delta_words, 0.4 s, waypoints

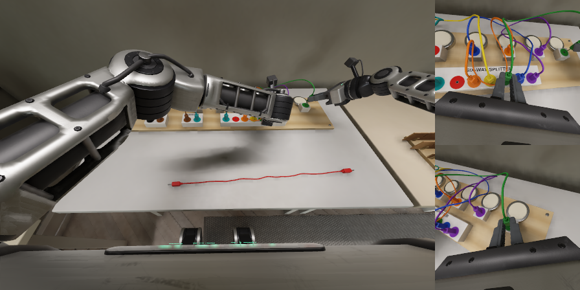R 396 382 505, -41 71 57, 81 0 59, 12. L 182 386 419, 17 71 69, 97 0 -24, 12. Base. Head -1 55. Camera 464, 0 82 57, 100 0 0

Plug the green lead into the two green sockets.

R right 0 close 12 L left 5 down 4 away 4 close 12 B500500500
